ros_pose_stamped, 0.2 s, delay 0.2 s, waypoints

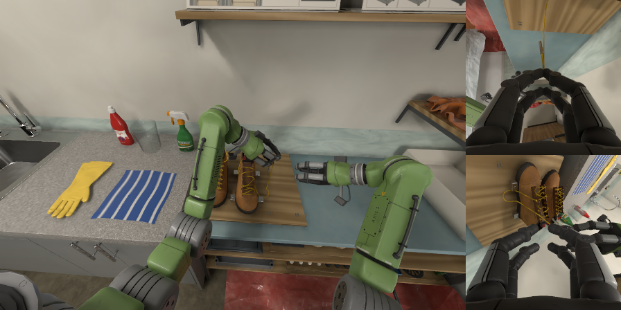R 534 -198 282, 45 71 -54, -30 70 65, 14, tips 19 -15 147, 18 15 147, -18 15 147, -18 -15 147. L 576 -103 315, 21 -73 -65, 98 16 14, 0, tips 19 5 147, 18 -6 148, -18 -5 149, -18 6 149. Base. Camera 116 13 730, 74 4 -67, 6 -100 1
right_pose: {position: {x: 0.5335, y: -0.1976, z: 0.2821}, orientation: {x: -0.049, y: 0.877, z: 0.387, w: 0.281}}
right_gripper: {position: 0.0143}
right_thumb: {thumb_x: 0.0186, thumb_y: -0.0150, thumb_z: 0.1465}
right_index: {index_x: 0.0184, index_y: 0.0153, index_z: 0.1466}
right_middle: {middle_x: -0.0184, middle_y: 0.0146, middle_z: 0.1466}
right_ring: {ring_x: -0.0184, ring_y: -0.0149, ring_z: 0.1465}
left_pose: {position: {x: 0.5756, y: -0.1026, z: 0.3147}, orientation: {x: 0.609, y: 0.675, z: -0.219, w: 0.354}}
left_gripper: {position: 0.0000}
left_thumb: {thumb_x: 0.0189, thumb_y: 0.0047, thumb_z: 0.1475}
left_index: {index_x: 0.0184, index_y: -0.0059, index_z: 0.1481}
left_middle: {middle_x: -0.0184, middle_y: -0.0048, middle_z: 0.1485}
left_ring: {ring_x: -0.0184, ring_y: 0.0057, ring_z: 0.1485}
base: {forward: 0.0000, left: 0.0000, turn_left: 0.000}

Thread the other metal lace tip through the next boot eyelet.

right_pose: {position: {x: 0.5313, y: -0.1946, z: 0.2848}, orientation: {x: 0.085, y: 0.881, z: 0.413, w: 0.214}}
right_gripper: {position: 0.0140}
right_thumb: {thumb_x: 0.0186, thumb_y: -0.0145, thumb_z: 0.1467}
right_index: {index_x: 0.0184, index_y: 0.0149, index_z: 0.1468}
right_middle: {middle_x: -0.0184, middle_y: 0.0147, middle_z: 0.1466}
right_ring: {ring_x: -0.0184, ring_y: -0.0152, ring_z: 0.1466}
left_pose: {position: {x: 0.5756, y: -0.1024, z: 0.3147}, orientation: {x: 0.610, y: 0.674, z: -0.216, w: 0.355}}
left_thumb: {thumb_x: 0.0189, thumb_y: -0.0066, thumb_z: 0.1421}
left_index: {index_x: 0.0184, index_y: 0.0112, index_z: 0.1392}
left_middle: {middle_x: -0.0184, middle_y: 0.0141, middle_z: 0.1386}
left_ring: {ring_x: -0.0184, ring_y: -0.0127, ring_z: 0.1395}
base: {forward: -0.0006, left: -0.0008, turn_left: 0.000}
